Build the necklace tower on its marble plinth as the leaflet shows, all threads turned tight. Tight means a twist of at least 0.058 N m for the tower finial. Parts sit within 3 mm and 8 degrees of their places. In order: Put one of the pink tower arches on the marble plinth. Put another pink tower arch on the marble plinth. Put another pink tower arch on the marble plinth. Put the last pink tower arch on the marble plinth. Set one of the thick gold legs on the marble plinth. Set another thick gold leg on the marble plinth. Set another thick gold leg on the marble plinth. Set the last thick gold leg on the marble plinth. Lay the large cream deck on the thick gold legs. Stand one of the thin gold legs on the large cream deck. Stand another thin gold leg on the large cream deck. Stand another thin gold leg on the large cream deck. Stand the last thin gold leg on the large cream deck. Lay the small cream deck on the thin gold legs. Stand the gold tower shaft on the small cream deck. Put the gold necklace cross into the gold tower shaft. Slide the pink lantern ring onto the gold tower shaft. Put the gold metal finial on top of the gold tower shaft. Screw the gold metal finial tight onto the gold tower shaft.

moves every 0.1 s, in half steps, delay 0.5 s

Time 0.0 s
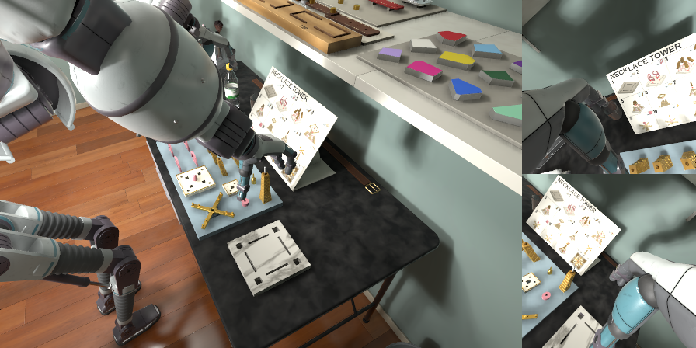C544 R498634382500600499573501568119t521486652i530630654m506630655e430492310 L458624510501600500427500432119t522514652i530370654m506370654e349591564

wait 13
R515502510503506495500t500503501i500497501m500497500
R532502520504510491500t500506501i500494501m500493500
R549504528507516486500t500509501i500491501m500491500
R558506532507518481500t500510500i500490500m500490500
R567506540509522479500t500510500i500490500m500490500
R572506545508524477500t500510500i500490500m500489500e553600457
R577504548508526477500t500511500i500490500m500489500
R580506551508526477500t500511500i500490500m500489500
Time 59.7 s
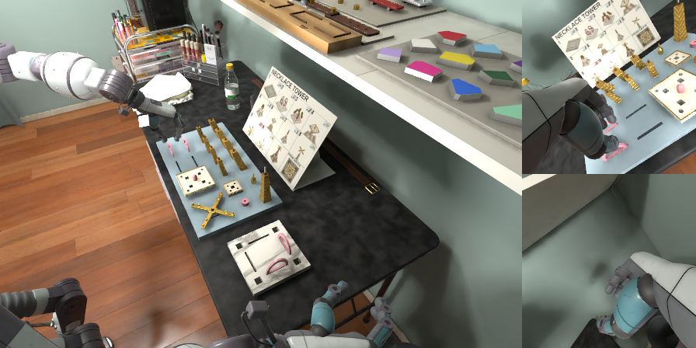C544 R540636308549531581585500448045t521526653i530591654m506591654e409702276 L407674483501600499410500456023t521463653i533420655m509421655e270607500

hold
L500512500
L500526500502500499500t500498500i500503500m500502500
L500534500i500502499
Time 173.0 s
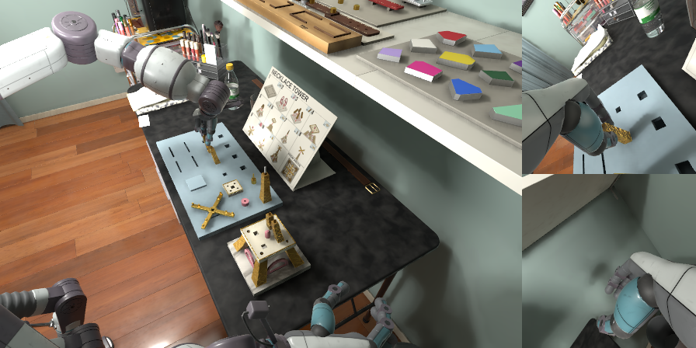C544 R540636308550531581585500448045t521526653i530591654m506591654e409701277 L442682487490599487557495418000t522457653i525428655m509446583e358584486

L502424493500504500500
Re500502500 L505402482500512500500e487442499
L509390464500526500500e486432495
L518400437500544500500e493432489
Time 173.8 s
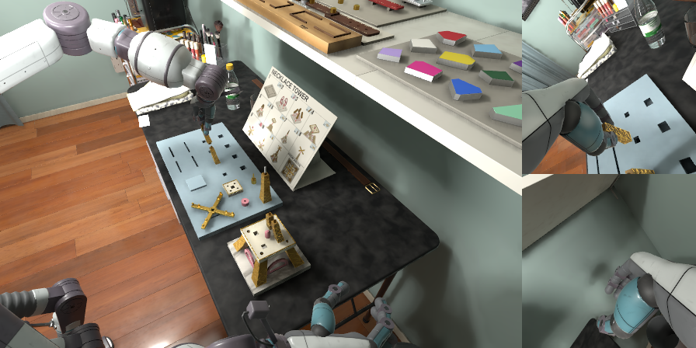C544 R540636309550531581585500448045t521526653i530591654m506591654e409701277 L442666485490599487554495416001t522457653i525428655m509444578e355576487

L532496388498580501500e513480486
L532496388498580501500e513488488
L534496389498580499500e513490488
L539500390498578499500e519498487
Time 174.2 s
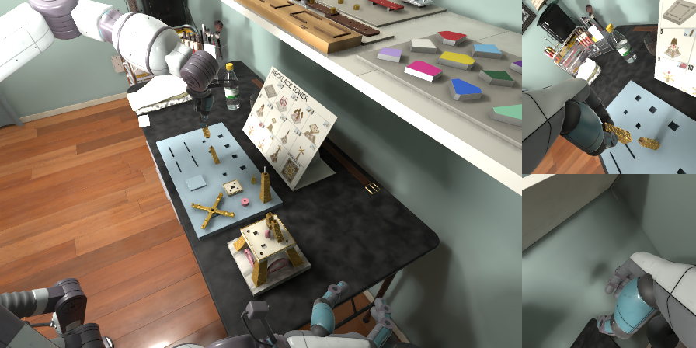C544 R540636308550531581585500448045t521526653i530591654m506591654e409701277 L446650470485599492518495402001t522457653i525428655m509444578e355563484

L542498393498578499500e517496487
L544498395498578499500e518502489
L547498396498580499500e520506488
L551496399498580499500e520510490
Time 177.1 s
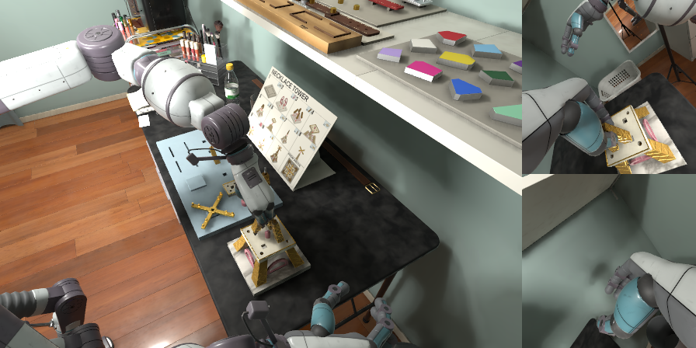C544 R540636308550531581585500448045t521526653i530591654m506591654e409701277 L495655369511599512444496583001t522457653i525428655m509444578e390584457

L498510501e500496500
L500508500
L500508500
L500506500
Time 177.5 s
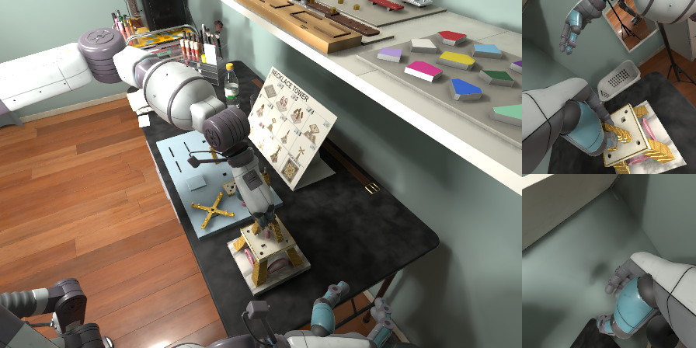C544 R540636308550531581585500448045t521526653i530591654m506591654e409701277 L495658369511599512444496583001t522457653i525428655m509444578e390586458

hold
L500500500t504482494i502517494
hold
hold
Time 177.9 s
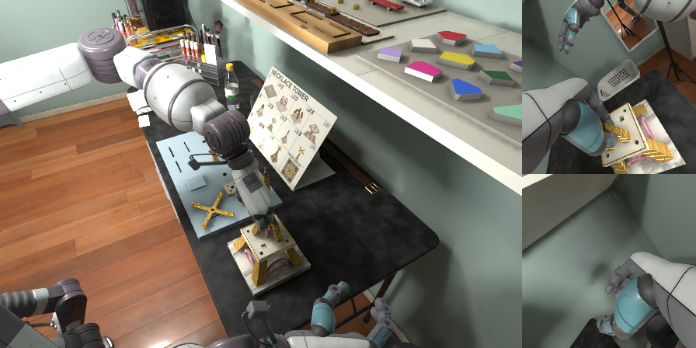C544 R540636308550531581585500448045t521526653i530591654m506591654e409701277 L495659369511599512444496583001t522457653i525428655m509444578e391586457

hold
hold
hold
Lt502487496i502512496
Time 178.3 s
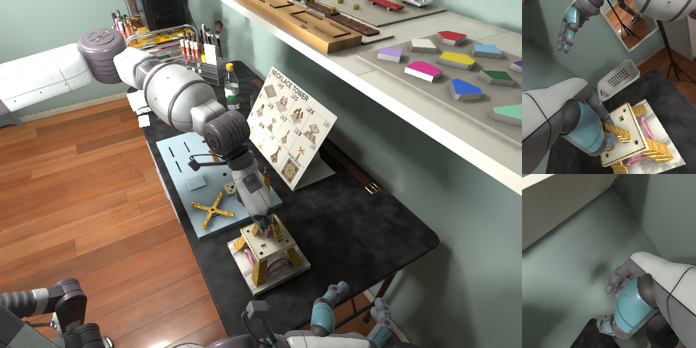C544 R540636308550531581585500448045t521526653i530591654m506591654e409701277 L495660369511599512444496583001t523457653i525428655m509444578e391586457

Lt500496499i500504499
Lt500501500i500499500
hold
Lt500501500i500499500
hold
Lt501503500i500497500
Lt500505500i499494500m500500502
Li499495500m500502509
Lt499502500m500501506
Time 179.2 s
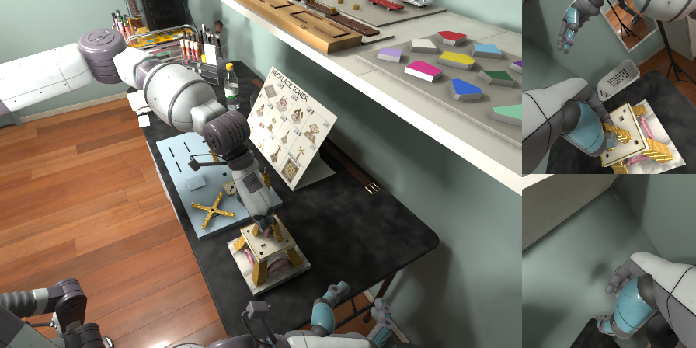C544 R540636308550531581585500448045t521526653i530591654m506591654e409701277 L495660369511599512444496583004t522459653i524425655m509444578e391586457

L500496500t499497500i500503500m500501511
L500480500t499495500i500506500
L500460500500498500500t500502500i500498500
L499436502t500507500i499493500
L493426512500494500500e486452510
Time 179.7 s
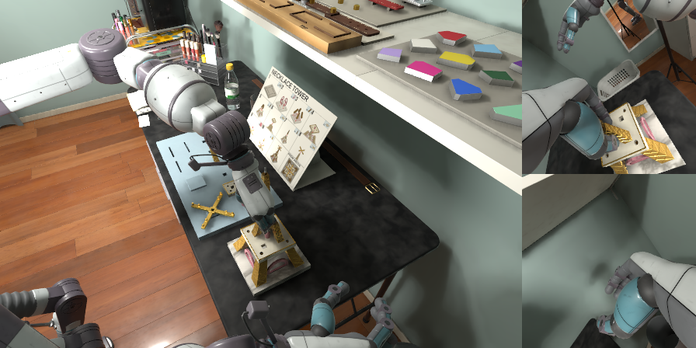C544 R540636308550531581585500448045t521526653i530591654m506591654e409701277 L495660369511599512444496583011t522464653i523420655m509445584e391586457

L483436538499484496500
L470462564500470494500
L457490593500458494500e430448562
L449504609502450491500e420448565
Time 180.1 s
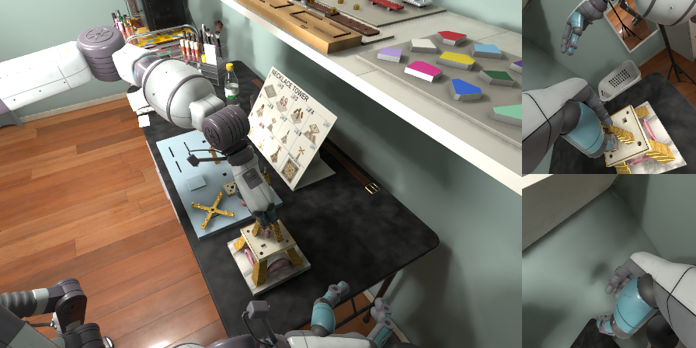C544 R540636308550531581585500448045t521526653i530591654m506591654e409701277 L495653369511599512444496582011t522464653i523420655m509446592e390583458

L446518616502448491500e420464563
L444524615504448491500e424484558
L448522614504446491500e426496555
L446526614504446493500e433510549
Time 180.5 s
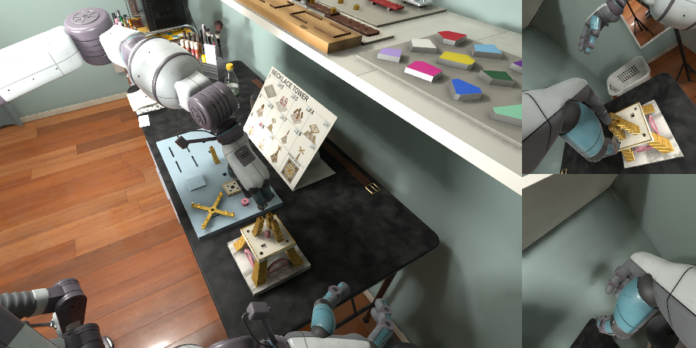C544 R540636308549531581585500448045t521526653i530591654m506591654e409701277 L490644381512598514429498571017t521468653i523416655m509446592e381572466

L448524614506446492500e437512544
L448526614509446494500e444516538
L447524612509446495500e452512530
L447528612509446495500e457518526
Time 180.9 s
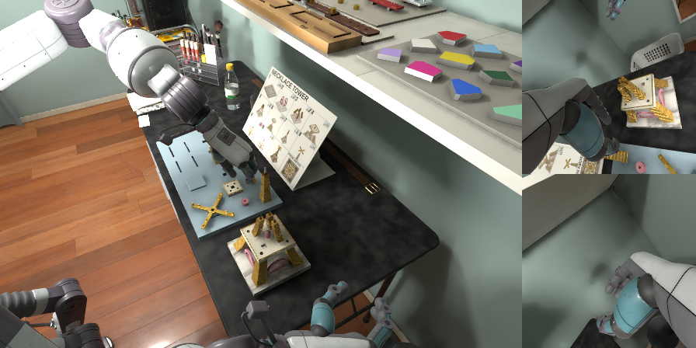C544 R540636308549531581585500448045t521526653i530591654m506591654e409701277 L481647402512597519411502545017t521468653i523416655m509446592e368567476

L450526613511446495500e461514523
L450526615512446497500e466512520
L448530615510446499500e471514516
L451534611510448499500e480518512
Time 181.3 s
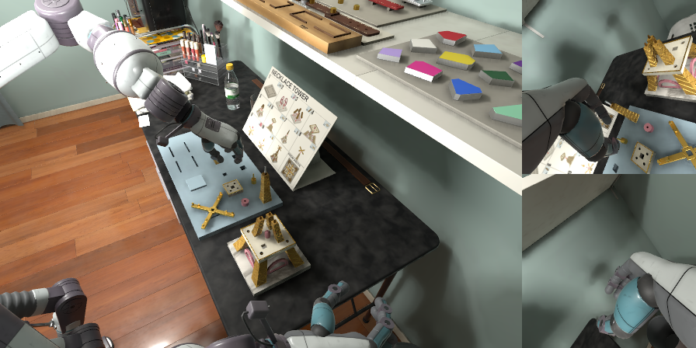C544 R540636308549531581585500448045t521526653i530591654m506591654e409701277 L470652425510596526401507510017t521468653i523416655m509446592e355570486

L456544599511454501500e490522509
L464550580511462501500
L477550554507474502500
L489544528504486501500
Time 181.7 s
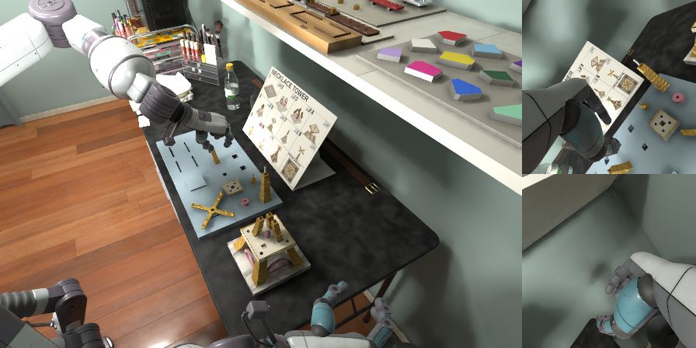C544 R540636308549531581585500448045t521526653i530591654m506591654e409701277 L460657448502594534404511473017t521468653i523416655m509446592e346573491

L496526509
hold
hold
L500500500501500502500
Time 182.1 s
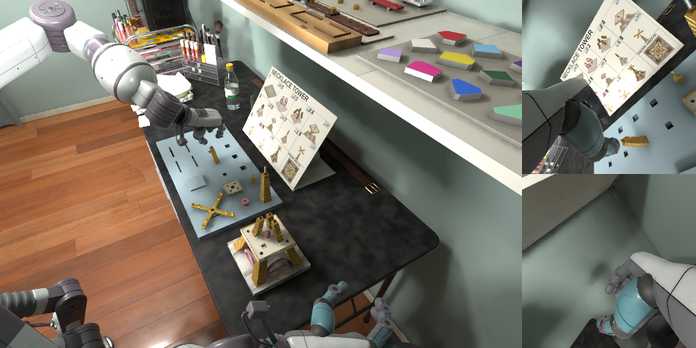C544 R540636308550531581585500448045t521526653i530591654m506591654e409701277 L451666468491592538417514446017t521468653i523416655m509446592e342579494

hold
hold
L501506498
L501516498
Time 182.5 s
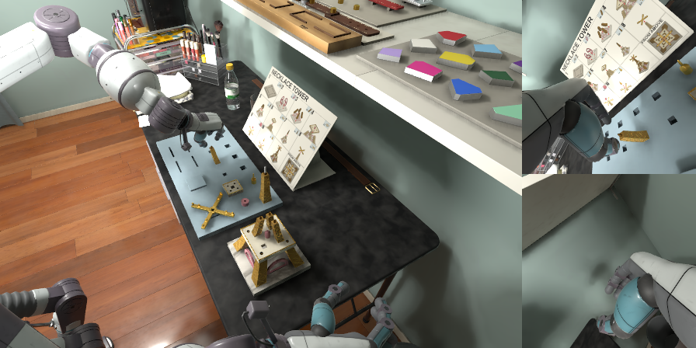C544 R540636308550531581585500448045t521526653i530591654m506591654e409701277 L450670469490592539418515445017t521468653i523416655m509446592e342582494

L502530499499502498500e506512498
L500542500t500499500i500502500
L500542500t500497500i501503499
L499536498t500494499i501507498m500500499
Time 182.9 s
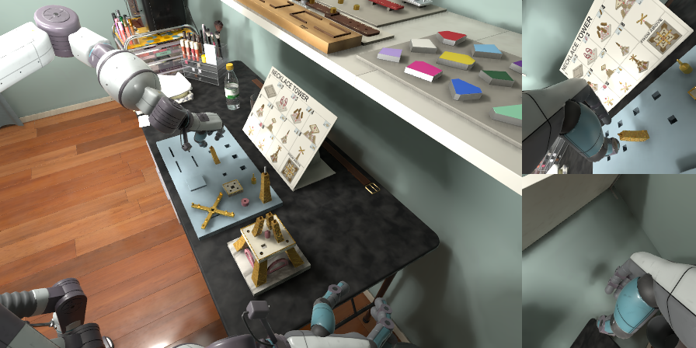C544 R540636308550531581585500448045t521526653i530591654m506591654e409701277 L450670469490592539418514444017t521468653i523416655m509446592e343581494

L500522500t500498500i500501500m499500501
Lt500498500i500501500m499500500
Lt501494499i501506499m500500497
Lt500501500i500499500m500500501
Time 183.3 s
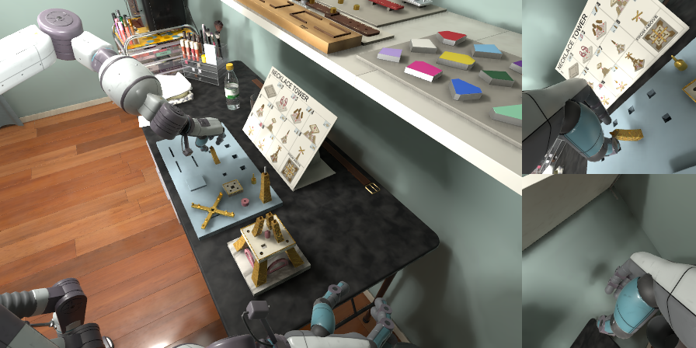C544 R540636308550531581585500448045t521526653i530591654m506591654e409701277 L450677469491592539418515445015t522467653i523418655m509446592e344585493

Lt500499501i500500501m500500501
Lt499498501i500501501
hold
Lt499494500i500505500
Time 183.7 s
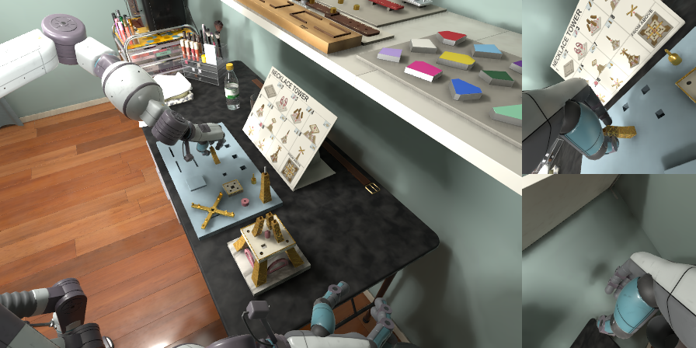C544 R540636308550531581585500448045t521526653i530591654m506591654e409701277 L450680469491592539418515445008t522463653i524422654m508446592e344587493

Lt500494500i500505500
Lt500494500i500505500
Lt501496498i501504498
Lt502489496i502511496m500500497
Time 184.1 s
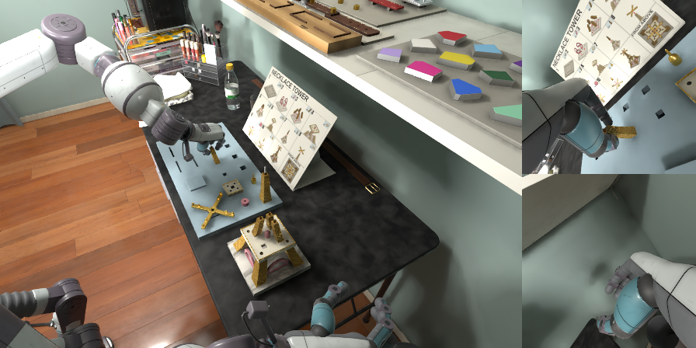C544 R540636308550531581585500448045t521526653i530591654m506591654e409701277 L450680469491592539418515445005t521460653i524423655m508446593e344587493

Lt502482493i503517493m500501496
Lt502482494i503518494m500500496
Lm500500496
Lm500500496
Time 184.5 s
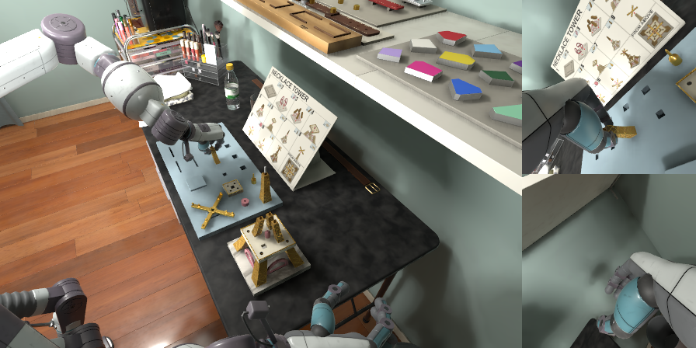C544 R540636308550531581585500448045t521526653i530591654m506591654e409701277 L450680469491592539418515445001t521457654i524426655m508446593e344587493

Lm500500496
Lm500500496
hold
L500498500m500500496
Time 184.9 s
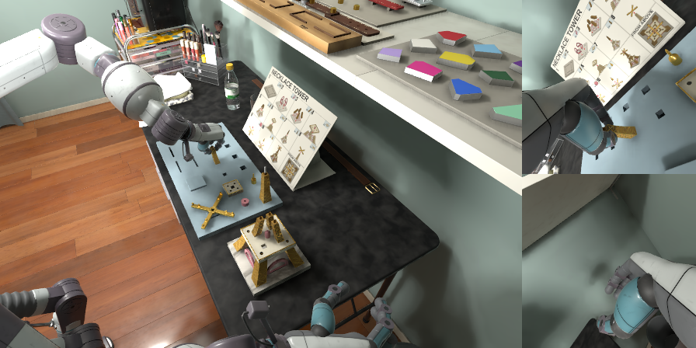C544 R540636308550531581585500448045t521526653i530591654m506591654e409701277 L450680469491592539418515445000t521456653i524427655m508446588e344587493

L500492500
L500482500
L500470500m500499498e499478498
L503460495500502500500e498468499
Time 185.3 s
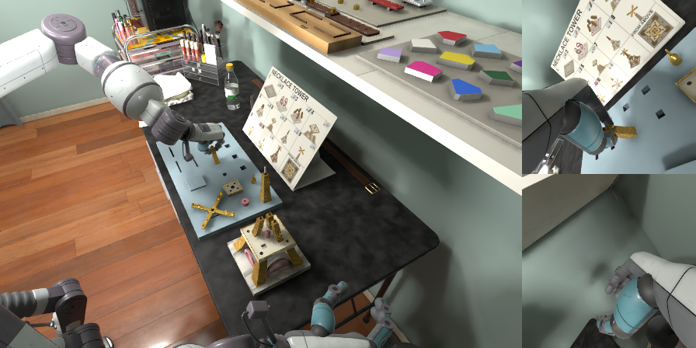C544 R540636308550531581585500448045t521526653i530591654m506591654e409701277 L450680469491592539418515445000t521456653i524427655m508446583e344587493

L510442477501510502500
L520430453501518502500
L532426425501530504500e519454487
L539430407501538504500e528452480
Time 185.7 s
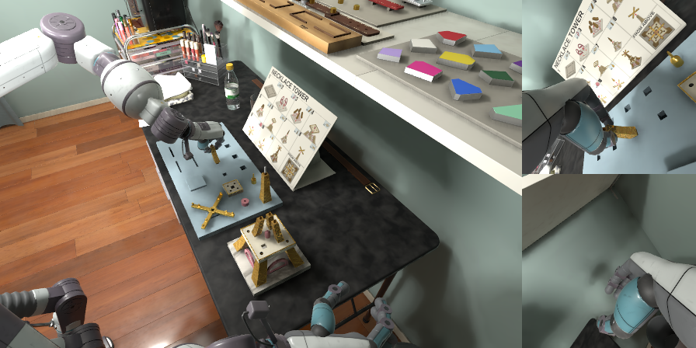C544 R540636308550531581585500448045t521526653i530591654m506591654e409701277 L450677469491592539418515445000t521456653i524427655m509445580e344585493

L544438395501542504500e535456476
L546446394501544504500e535464476
L545452392502546506500e538466473
L545448392501546504500e536460472
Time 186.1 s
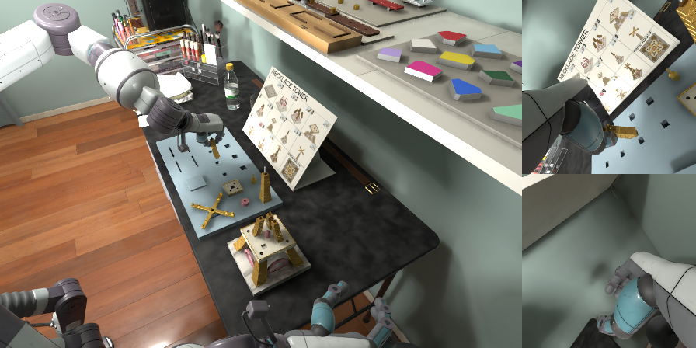C544 R540636308550531581585500448045t521526653i530591654m506591654e409701277 L453666463494592540413515452000t521456653i524427655m508445579e344580493

L545448392501544504500e539464469
L545448392501544502500e539466467
L547450392501544502500e540468464
L547448392502546501500e540466462
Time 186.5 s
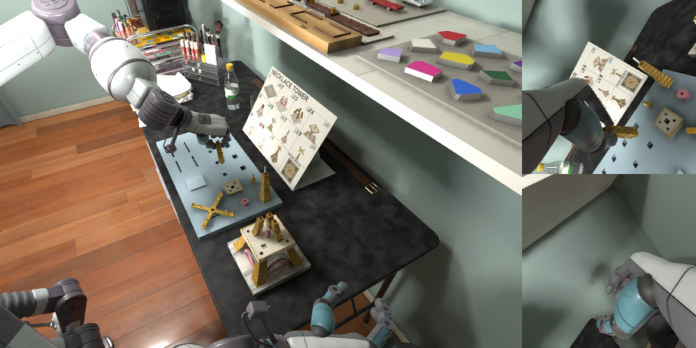C544 R540636308550531581585500448045t521526653i530591654m506591654e409701277 L463653439504591542402512484000t521456653i524427655m508445579e353569487

L545450392503546503500e541468460
L546448394502546501500e540470458
L546450394502546501500e542472456
L546450394502546501500e541472454
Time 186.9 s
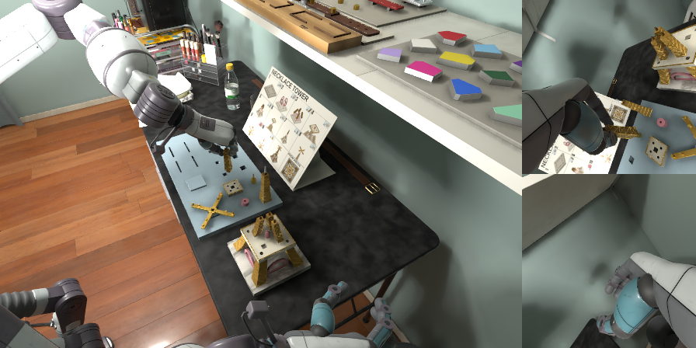C544 R540636308550531581585500448045t521526653i530591654m506591654e409701277 L471644420513590541401509511000t521456653i524427655m508445579e359564482

L548450394502544501500e544474449
L548458394502544499500e544482449
L547478396502544499500e549498450
L543508406502542499500e552518453
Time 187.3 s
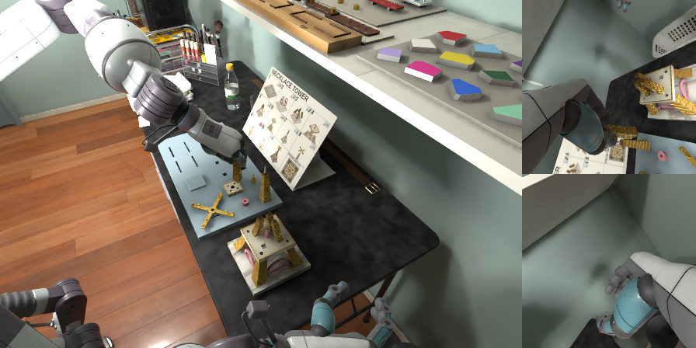C544 R540636308550531581585500448045t521526653i530591654m506591654e409701277 L481633398524589538409507542000t521456653i524427655m508445579e368557473

L535552424502534499500e552544463
L527588445502526499500e547562475
L516608467499516498500e538568486
L508608483499508498500e528568495
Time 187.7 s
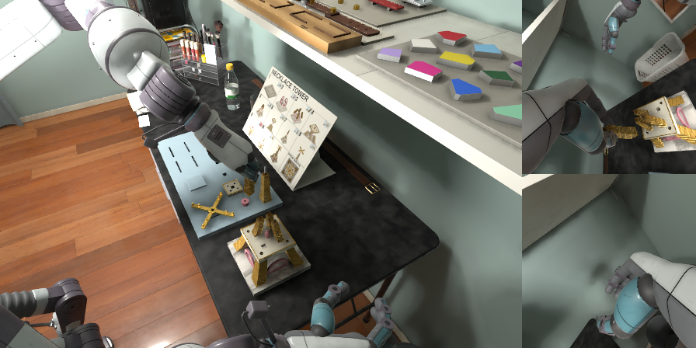C544 R540636308550531581585500448045t521526653i530591654m506591654e409701277 L490624376534588532426505568000t521456653i524427655m508445579e377551462

L502586493e518558499
L501556498e512540499
L501528502
hold
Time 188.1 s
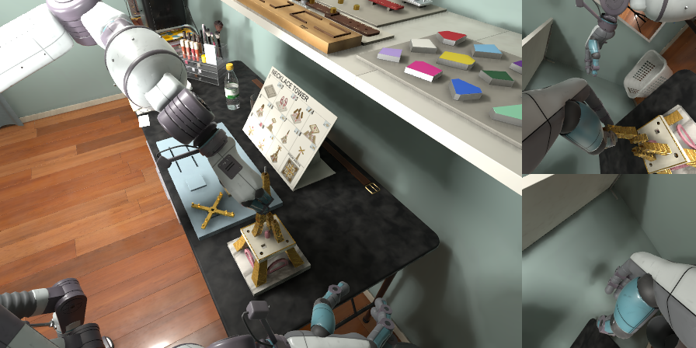C544 R540636308550531581585500448045t521526653i530591654m506591654e409701277 L497635361540588525443503582000t521456653i524427655m508445579e387557454

L498500501
hold
hold
L501502502496502499500
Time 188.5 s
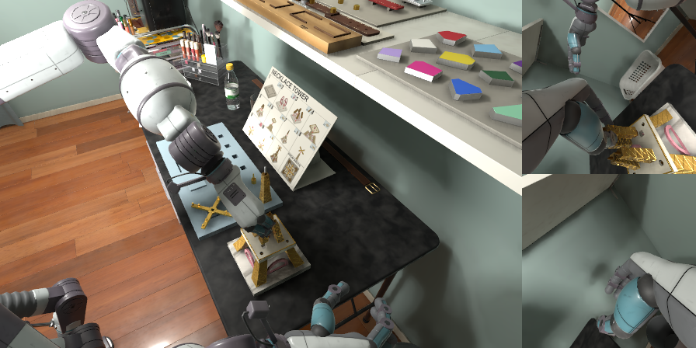C544 R540636308550531581585500448045t521526653i530591654m506591654e409702277 L498651360542588524445503583000t521456653i524427655m508445579e391569453

L499504504491504496500
L499508504
L499510502
L499512498
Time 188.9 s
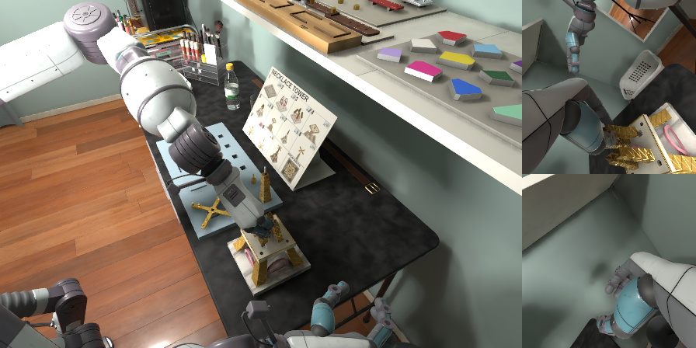C544 R540636308550531581585500448045t521526653i530591654m506591654e409702277 L497651360542588524445503583000t521456653i524427655m508445579e391569453

L499512498
L500512500
L501512502
L501512502
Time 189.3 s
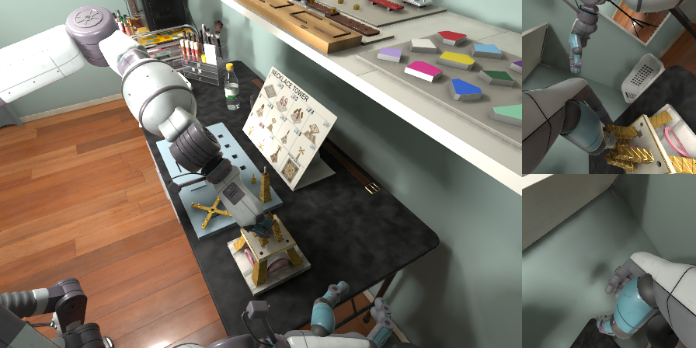C544 R540636309550531581585500448045t521526653i530591654m506591654e409702277 L497653360543588520446508584000t521456653i524427655m508445579e390573456

L500512500
L500510500
hold
Lt504483494m500499500
